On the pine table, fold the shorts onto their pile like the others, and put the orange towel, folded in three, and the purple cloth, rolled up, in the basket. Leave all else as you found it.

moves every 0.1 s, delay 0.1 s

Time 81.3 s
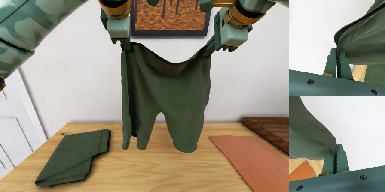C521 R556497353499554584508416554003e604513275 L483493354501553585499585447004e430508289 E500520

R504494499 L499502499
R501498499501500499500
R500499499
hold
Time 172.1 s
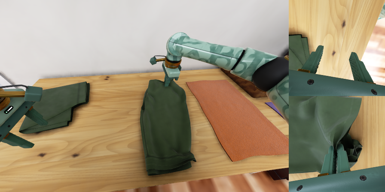C546 R531593359498599512487487598005e586540305 L421576284500600500506500400055e365529240 E494546

R502483478501500500500
R502483478501500500500
R502484478501501500500
R502486476502501500500
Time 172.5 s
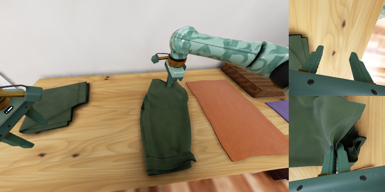C546 R531586350498599514488486598005e592536302 L421576284500600500506500400055e365529240 E494546

R503488475502501500500
R503489474502500500500
R503490474502500500500
R503489474
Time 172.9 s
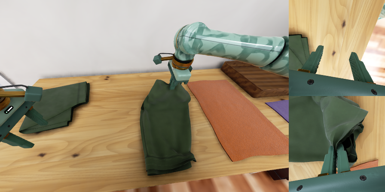C546 R532581340498598518489482598005e598532299 L421576284500600500506499400055e365529240 E494546

R503490475501501500500
R502494484
R501498494501500500500
hold
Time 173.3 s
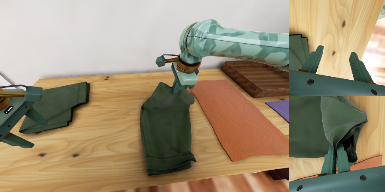C546 R533578332498598520490480597005e602529296 L421576284500600500506500400055e365529240 E494546

R500499500
hold
hold
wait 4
R500508489
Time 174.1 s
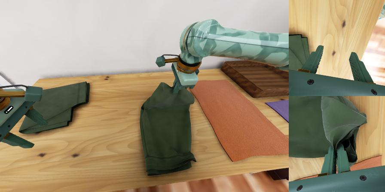C546 R533578332498598520489480597005e602528295 L421576284500600500506500400055e365529240 E494546

R500517478
R501521474500501500500
R502521474
R501521474
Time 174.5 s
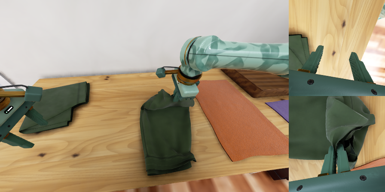C546 R533585324498598520490480597005e604531294 L421576284500600500506500400055e365529240 E494546

R501521474
R501520474498501500500
R501519474497500500500
R501519474496500500500
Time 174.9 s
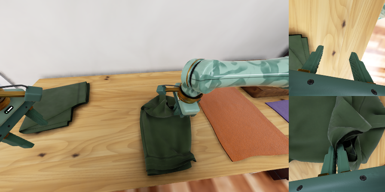C546 R533594313498598519491481598005e606535294 L421576284500600500506500400055e365529240 E494546

R501518474496500500500
R501518474496500499500
R501518474497500499500
R501518474497500500500
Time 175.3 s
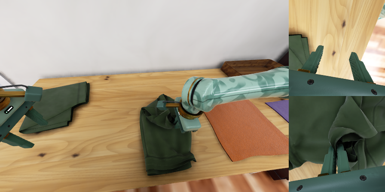C546 R534603302499599514490486599005e607539294 L421576284500600500506500400055e365529240 E494546

R501517476496500500500
R501511485
hold
hold
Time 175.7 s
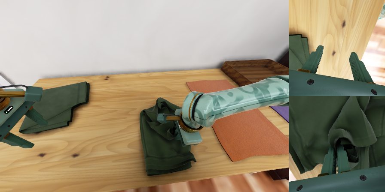C546 R534608294499599510490490599005e606543294 L421576284500600500506500400055e365529240 E494546

hold
hold
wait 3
R500500498
R500503496
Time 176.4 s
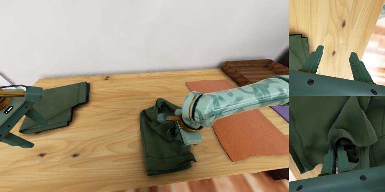C546 R534608295499599510490490599005e606543294 L421576284500600500506500400055e365529240 E494546

R500505493500500500520
R500504495
hold
hold
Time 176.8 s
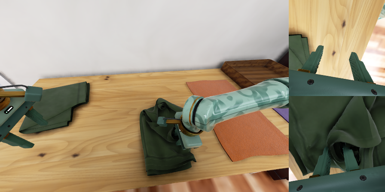C546 R534610293499599510490490599025e606544294 L421576284500600500506500400055e365529240 E494546

R500500499500500500525
hold
hold
R500499500
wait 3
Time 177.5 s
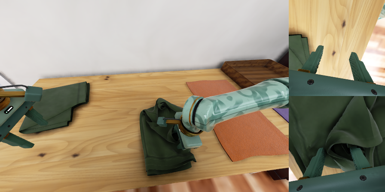C546 R534610293499600510490490599050e606544294 L421576284500600500506500400055e365529240 E494546

hold
hold
R501500500
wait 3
R500489500499501500500
R500479500498501500500
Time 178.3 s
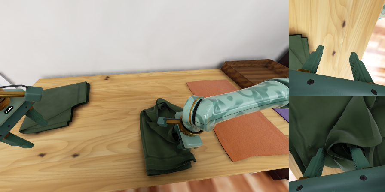C546 R534610293499600510490490599050e606544294 L421576284500600500506500400055e365529240 E494546

R500473500498502500500
R500474500498502500500
R500474500498502499500
R502474503498502499515
